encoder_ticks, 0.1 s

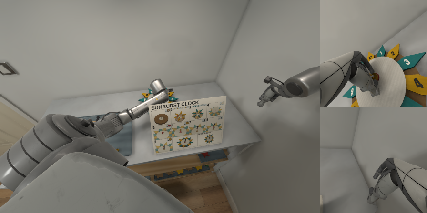R joints 84 49 -81 78 -112 55 -116, 761 -131 1111, 1 14 -99, 99 -10 0, 17, tips 16 28 122, 18 74 124, 7 47 80, -11 44 72. L joints 20 34 -19 90 5 -82 65, 658 441 898, 0 0 -100, -73 -68 0, 11, tips 16 -31 123, 18 -70 124, 7 -47 80, -11 -43 71. Torso joints 852. Base. Head 35 48. Camera 122 46 1549, 54 38 -75, 57 -82 0
3008,2609,1125,2933,768,2678,732,17,16,28,122,18,74,124,7,47,80,-11,44,72,2279,2432,1827,3072,2103,1117,2791,11,16,-31,123,18,-70,124,7,-47,80,-11,-43,71,852,0,0,2048,2447,2596

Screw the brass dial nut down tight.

3008,2609,1125,2933,768,2677,732,17,16,28,122,17,73,123,6,47,80,-11,43,72,2279,2432,1827,3072,2103,1117,2791,7,16,-34,122,18,-66,123,7,-47,80,-11,-43,71,852,0,0,2048,2448,2596
